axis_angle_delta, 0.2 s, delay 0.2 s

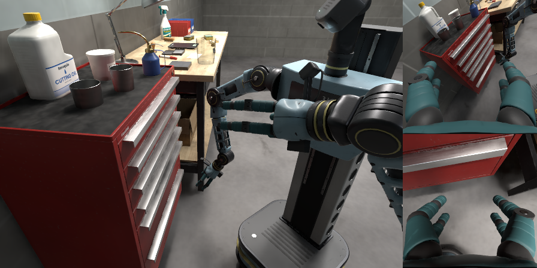R 190 -470 387, 31 -43 -84, -82 -58 0, 81, tips 19 -49 131, 19 48 131, -19 48 131, -19 -49 131. L 472 59 1078, 0 -92 -39, -91 17 -39, 112, tips 19 66 131, 19 -66 131, -19 -66 131, -19 66 131. Camera 800 333 1302, -51 -69 -52, -80 60 0

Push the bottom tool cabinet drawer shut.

done
